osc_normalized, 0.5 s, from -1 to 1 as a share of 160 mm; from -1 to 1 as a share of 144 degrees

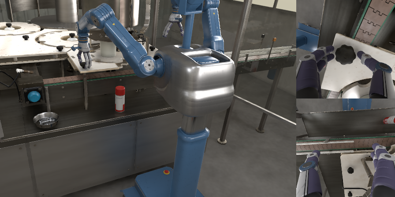R 547 -225 493, 0 0 -100, 0 100 0, 126, tips 0 -75 146, 12 74 147, -12 74 147. L 554 422 328, 1 0 -100, 95 30 1, 57, tips 0 38 145, 12 -36 147, -12 -37 147. Camera -998 793 905, 78 -43 -46, -45 -89 7

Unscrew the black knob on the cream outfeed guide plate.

[0.000, 0.000, 0.000, 0.000, 0.000, 0.000, -1.00, 0.000, 0.000, 0.000, 0.000, 0.000, 0.000, 0.000, 0.000, 0.000, 0.000, 0.000, 0.000, 0.000, 0.000, 0.000, 0.31, 0.000, -0.052, 0.000, 0.000, 0.049, 0.001, 0.000, 0.056, 0.003]
